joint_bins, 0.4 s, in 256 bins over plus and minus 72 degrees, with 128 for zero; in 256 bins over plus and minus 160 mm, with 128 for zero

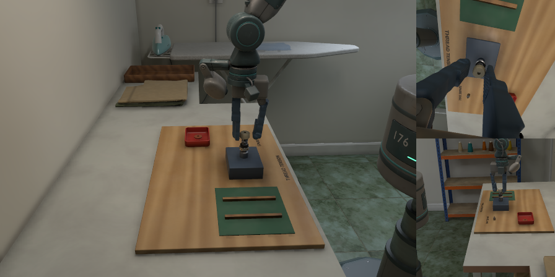R joints 12 44 100 0 35 100, 584 -122 112, 1 0 -100, 93 -37 1, 32. Torso joints 253. Camera 874 569 472, -26 -86 -45, -96 29 -1

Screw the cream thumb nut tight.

126 127 129 127 127 42 91 128
